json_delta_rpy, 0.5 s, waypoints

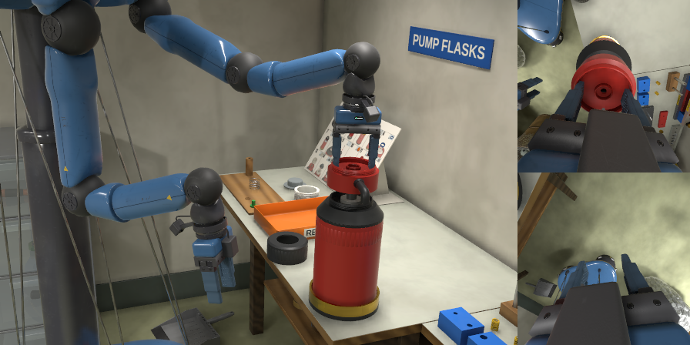R 412 -303 115, 17 -3 -99, -15 -99 0, 60. L 658 -97 341, 0 0 -100, 99 15 0, 67. Base. Camera 679 -1319 735, -18 93 -33, 98 19 2

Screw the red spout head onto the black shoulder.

{"right": {"position": {"x": -0.2, "y": 0.1, "z": 0.1}}, "left": {"position": {"x": -0.1, "y": -1.1, "z": -9.2}, "grip": 0.84}, "base": {"forward": -0.2, "left": 0.1, "turn_left": 0.0}}
